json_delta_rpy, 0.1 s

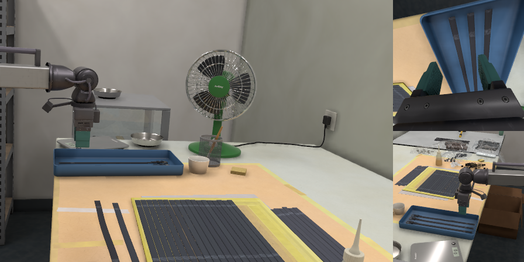R 774 161 848, 0 0 -100, -2 100 0, 65. Camera 709 -1114 1171, 31 93 -21, 95 -29 10

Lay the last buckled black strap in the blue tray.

{"arm": {"position": {"x": -14.5, "y": 0.0, "z": 0.0}, "grip": 0.75}}
